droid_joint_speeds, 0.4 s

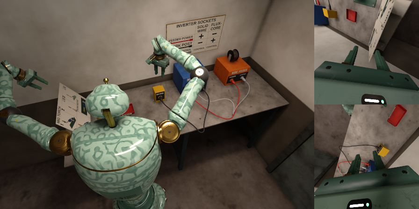R joints 134 42 -109 86 -105 124 -141, 475 -259 1287, 1 1 -100, 64 77 1, 37. L joints 113 63 -88 55 -107 122 -31, 516 481 1256, 23 -46 -86, -15 85 -50, 50. Torso joints 399. Base. Camera -443 -149 2020, 67 -6 -74, -12 -99 -3

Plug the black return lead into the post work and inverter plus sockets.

[0.00, 0.00, 0.00, 0.00, 0.00, 0.00, 0.00, 0.67, -0.54, 0.17, 0.16, 0.31, 0.31, -0.61, 0.25, 0.55, 0.000, 0.000, -0.001, 0.000]
